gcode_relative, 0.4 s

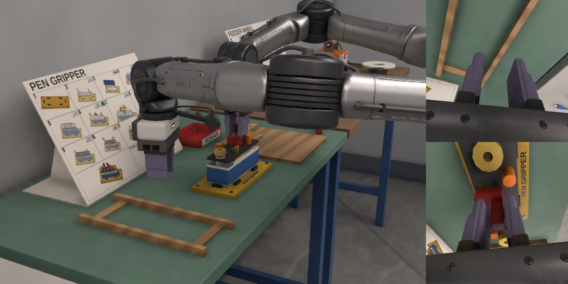R 541 -134 122, 0 1 -100, -95 30 0, 20. L 645 187 139, 0 0 -100, 5 100 0, 31. Base. Camera 379 1118 518, 16 -93 -32, -99 -17 0

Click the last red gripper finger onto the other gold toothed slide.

T1 G91 G1 X-1.4 Y-1.0 Z25.5
